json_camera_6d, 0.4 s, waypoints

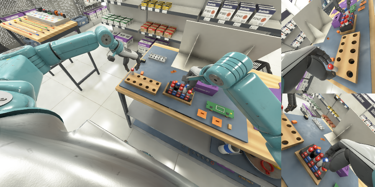R 226 -38 471, -1 55 83, 23 -81 54, 10, tips 14 32 124, 23 58 125, 6 58 125. L -50 -147 589, 0 57 82, -93 30 -21, 34, tips 14 -22 125, 24 -71 126, 6 -71 126. Base. Camera 476, 0 -57 -82
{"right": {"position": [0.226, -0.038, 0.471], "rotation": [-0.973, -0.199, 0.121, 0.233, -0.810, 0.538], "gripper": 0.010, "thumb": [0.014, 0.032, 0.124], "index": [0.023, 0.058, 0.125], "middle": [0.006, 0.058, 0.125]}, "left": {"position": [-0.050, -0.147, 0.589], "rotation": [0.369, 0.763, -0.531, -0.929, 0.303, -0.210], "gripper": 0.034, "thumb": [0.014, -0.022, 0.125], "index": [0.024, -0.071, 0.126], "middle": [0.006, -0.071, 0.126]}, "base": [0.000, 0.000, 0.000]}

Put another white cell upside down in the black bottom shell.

{"right": {"position": [0.226, -0.028, 0.482], "rotation": [-0.972, -0.203, 0.114, 0.233, -0.813, 0.534], "gripper": 0.000, "thumb": [0.016, 0.042, 0.121], "index": [0.022, 0.051, 0.123], "middle": [0.006, 0.055, 0.124]}, "left": {"position": [-0.050, -0.148, 0.588], "rotation": [0.369, 0.763, -0.531, -0.929, 0.303, -0.210], "gripper": 0.034, "thumb": [0.015, -0.023, 0.125], "index": [0.024, -0.071, 0.126], "middle": [0.006, -0.071, 0.126]}, "base": [0.000, 0.000, 0.000]}
